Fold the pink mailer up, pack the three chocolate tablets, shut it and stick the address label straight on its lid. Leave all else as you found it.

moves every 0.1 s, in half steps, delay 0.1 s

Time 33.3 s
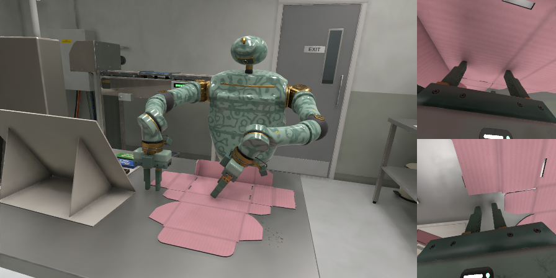C516 R459598435500600496598500481024e455536509 L510597439451586514472500404084e598549471

hold
R498514498
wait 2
R500510498
R502504496
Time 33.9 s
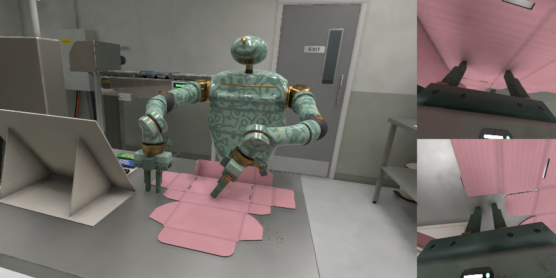C516 R459598435499600496598500481024e455537509 L510597439450586514472500404084e598549471

R510504495
R518504491
R527502489
R527502489
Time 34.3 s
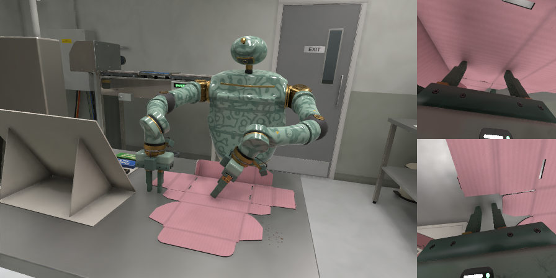C516 R461598434499600496598500481024e456537508 L510597439451586514472500404084e598549471

R516502493
hold
hold
R508502496
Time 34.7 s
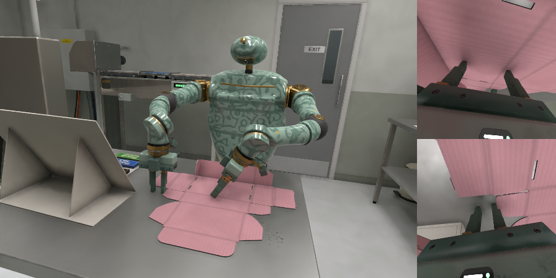C516 R464598433499600496598500481023e458537507 L510597439451586514472500404084e598549471

R512502495
hold
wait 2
R508500496
R506498496498498498500
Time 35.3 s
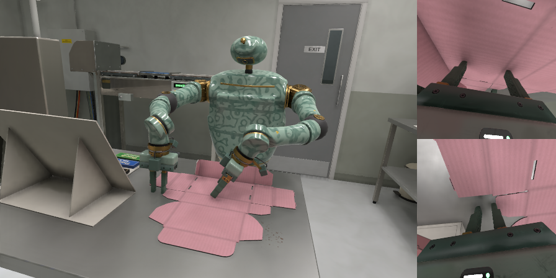C516 R464598433498600496598501481023e458537507 L510597439451586514472500404084e598549471

R506494496484498503500
R506490496470500506500e428484538
R508488498464502506500
R510486501464504506500
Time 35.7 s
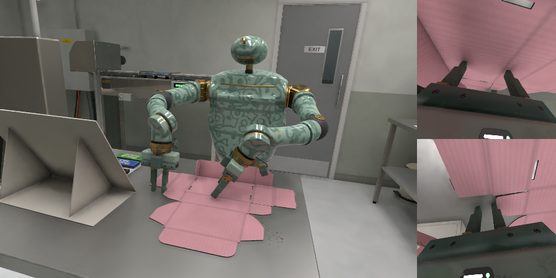C516 R464597433494599485598503481023e450536511 L511597438451586514473500404084e598549471

R512486503470512500500
R514486505478520495500
R516478501
R520470497498500498500
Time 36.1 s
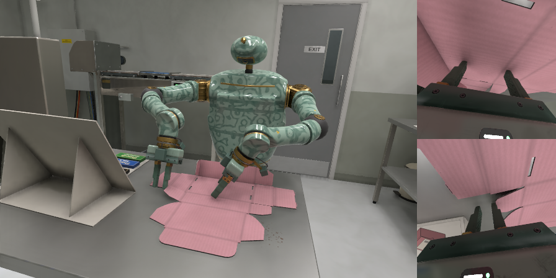C516 R465594433489593464596500470023e441534518 L511597438451586514473500404084e598549471

R526468493504492498500
R530472492510492499500
R543478486516494495500
R555484481522498493500
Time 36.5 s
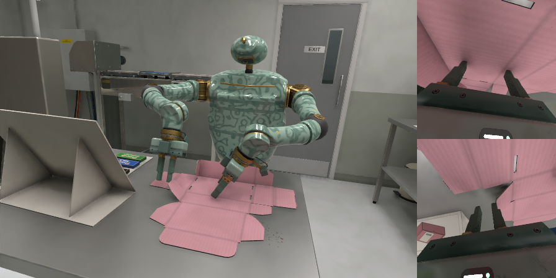C516 R469588433490593465596500472023e443530516 L511597438451586513473500404084e598549471

R561498479522500493500
R561510479520500495500
R557524483
R551534485
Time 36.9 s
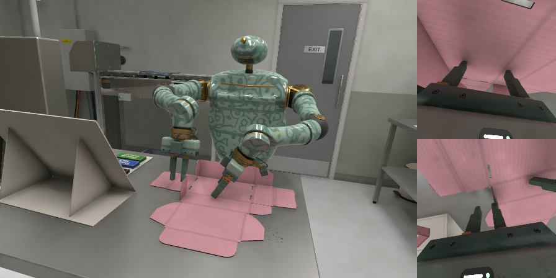C516 R481586429495598480596500473024e457530507 L511597438451586514473500404084e598549471

R539548488500500500500
R524552491
R512536495
hold
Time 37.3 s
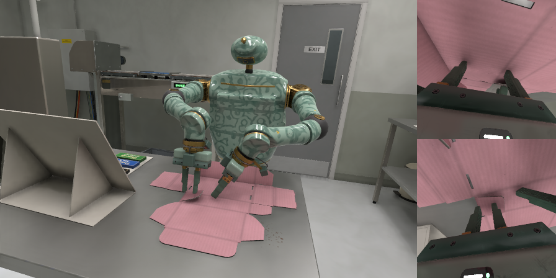C516 R490595427495598482596500473024e467535504 L511597438451586514473500404084e598549471

R500506498
hold
R500502498
R498484498
R494460500
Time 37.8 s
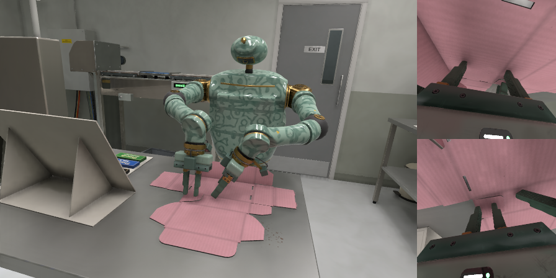C516 R490596427495598482596500473024e467535504 L511597438451586514473500404084e598549471

R488440507
R483434515e467454510
R479430521
R477432523
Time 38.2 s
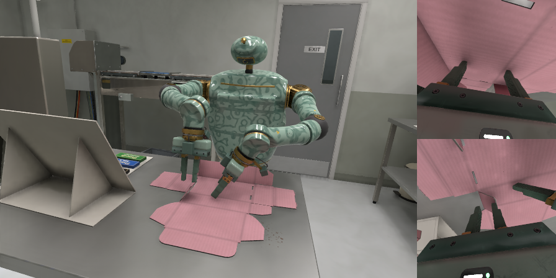C516 R488583429495598481596500473024e463529505 L511597438451586514473500404084e598549471

R483454515
hold
hold
hold
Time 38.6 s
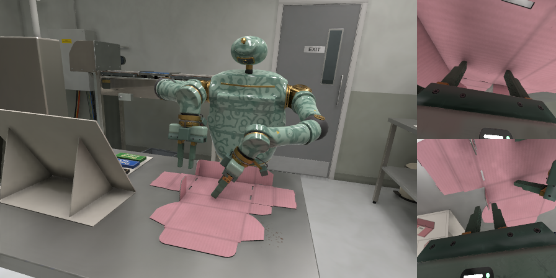C516 R485575432495598481596500473024e457523507 L511597438451586514473500404084e598549471

hold
hold
R514500503496474496540 L504488500500500496486
R528500507492448492540 L512454499
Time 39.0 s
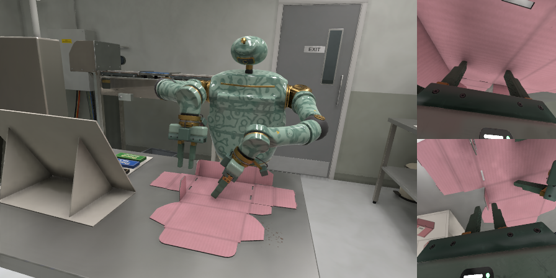C516 R486575432495598481597500475026e457523507 L511597438451586514473500404082e598549471

R531498512490438491531 L520426503498500498500
R535496514489438489500 L535424514496500498500
R535498514489438489500 L555434525492500496500
R533500514491438490500 L570446534490498493500
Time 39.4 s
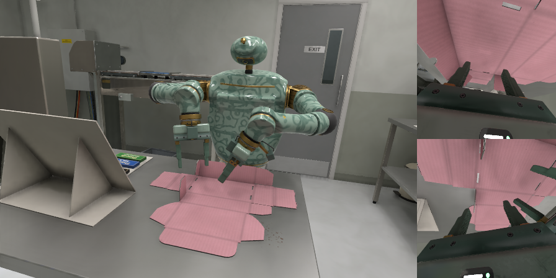C516 R493575434512596476598493520073e451527510 L516584440453588511473498404070e604543469

R533500514491438490500 L580456542490498491500
R535498516488438491500 L582460548492498492500
R535500516488438491500 L579470552491498490500
R535502516491438490500 L575486560489498487500
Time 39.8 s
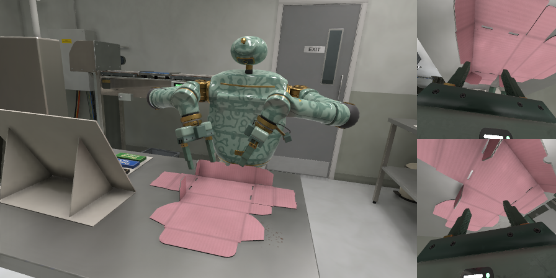C516 R500575437530593478578490562073e449533512 L533574448458590503475492404070e622536469

R539516516486440491500 L573502568487498485500
R545532516482442491500 L570512574485498485500
R549548515480446493500 L568516576485498485500
R547558512482454493500 L564516571487498485500
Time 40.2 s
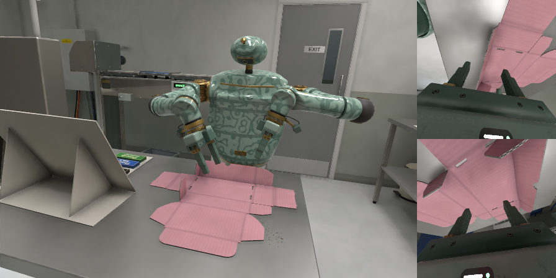C516 R509580440544589485543494590073e450541512 L548575462466594492476483404070e637532474

R540566504488472495500 L540510546493498490500
R532568498
R516554497 L502502502500500498500
R506536500
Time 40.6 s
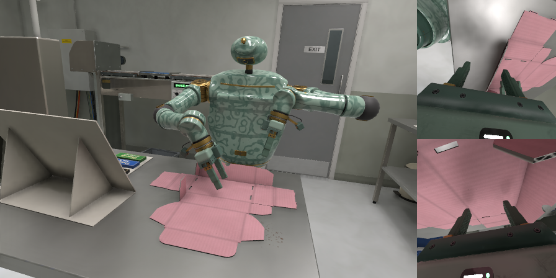C516 R517594440549586487527499596073e455551512 L555577470472595487476479405070e643530476

R500526502
R500526502
R500522502
hold
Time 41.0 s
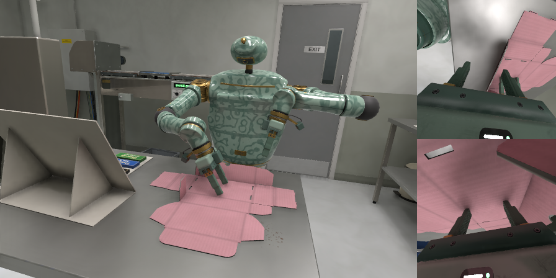C516 R517597440549586486527500596073e456554512 L555576470472595486476479405070e643530476

hold
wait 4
L500500496
hold
L500500498
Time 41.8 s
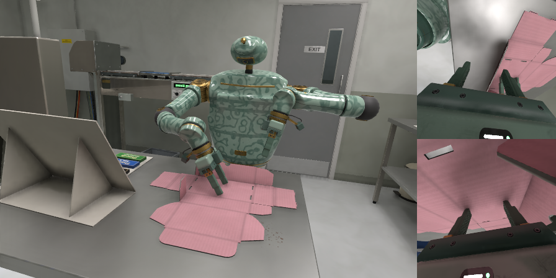C516 R517597440550586486527500596073e456554512 L555577470472595486476479405070e643530476

hold
hold
L503534514
L505566524
L501578518
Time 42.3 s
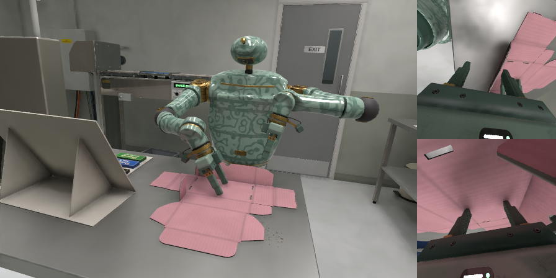C516 R517597440550586486527500596073e456554512 L555582472472595487476480405070e643531477

L498570502
L503554484
L512538471
L514526455
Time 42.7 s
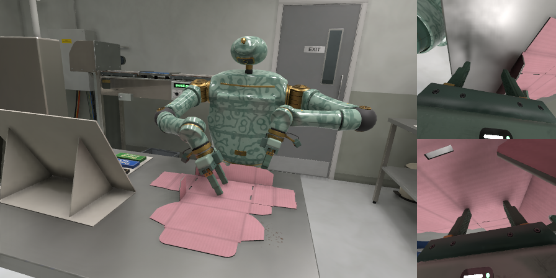C516 R517597440550586486527500596073e456554512 L556595471472595487476480405070e644540478

L509518442e506502504
L493504436
L475494435
L452486454
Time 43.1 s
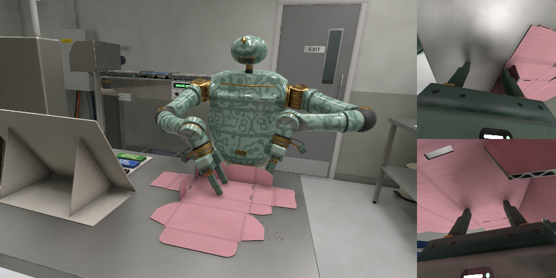C516 R517597440549586486527500596072e456554512 L556597461472595489476481405070e644541478

L439484473
L434488495
L437496509
L459500510
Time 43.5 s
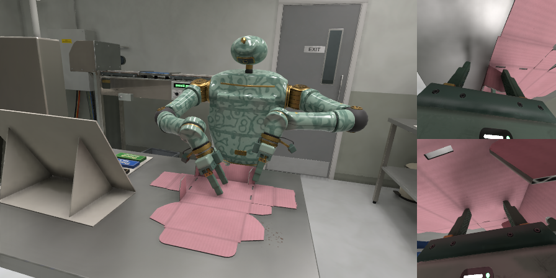C516 R517597440549586486527500596072e456554512 L544594457472595487476480405070e633540473

hold
hold
L500500498
hold
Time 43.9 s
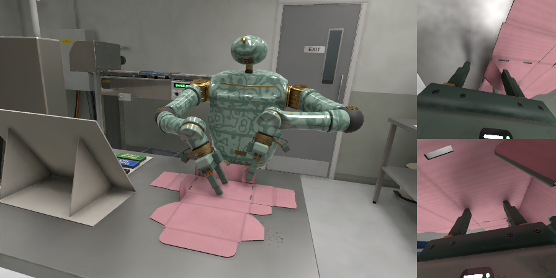C516 R517597440549586486527500596072e456554512 L541594458472595486476479405070e628540472

L496500498500500500460
L488500497498500500460
L480500497496500502460
L478500495496500502465
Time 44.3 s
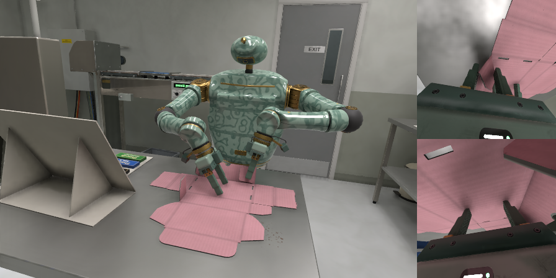C516 R517597440549586486527500596072e456554512 L539594458472595485476478405030e627540471

L482498495
L488500501500500500500
hold
hold
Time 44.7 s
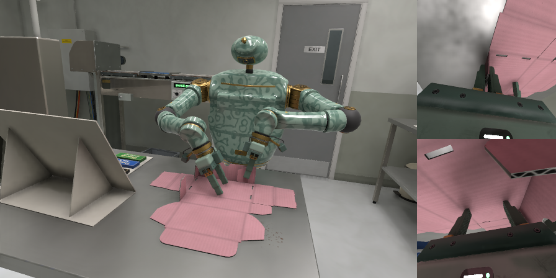C516 R517597441549586487527500596072e456554512 L537594457472594483477476406007e625540471

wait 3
L494472504500502500517
L498444508
L508428506500498502500
L516440493504488502500
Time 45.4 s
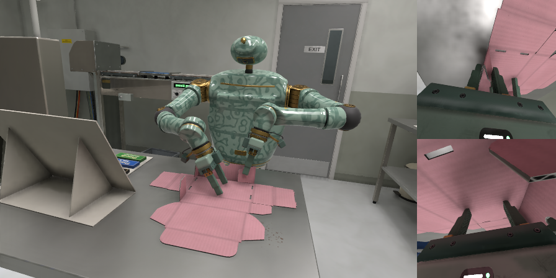C516 R517597441550586487526500596072e456554512 L536588458472594483477476406024e625537470

L524458467510470503500
L529474443518450501500
L535482434520442501500
L536484432520440503500
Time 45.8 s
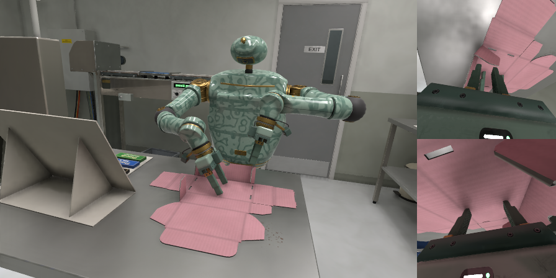C516 R517597441549586487526500596072e456554512 L541579452474595484498483402024e628530471

L534488432520440503500
L532494432518440501500
L530506429516440497500
L526520429514440495500
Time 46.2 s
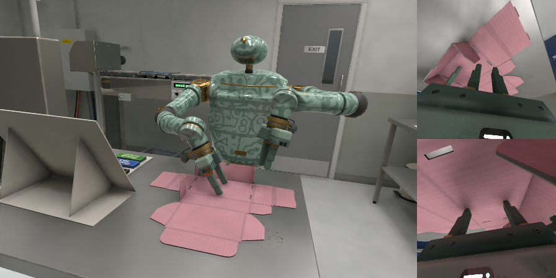C516 R517597441549586487526500596072e456554512 L549576438479597487541497409024e628526471

L524532427512440491500
L522540427513440489500
L520546427513440487500
L520548431511442489500
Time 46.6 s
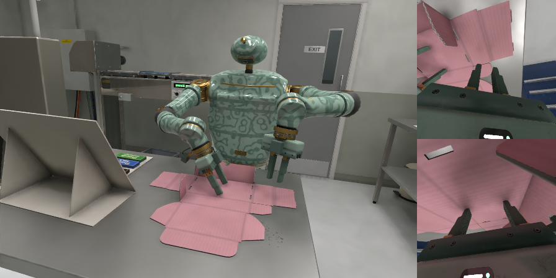C516 R517597441549586487526500596072e456554512 L554582423489599491576502435024e620526469

L515558441507456490500
L510564452504474494500
L503554472502488496500
L501538488
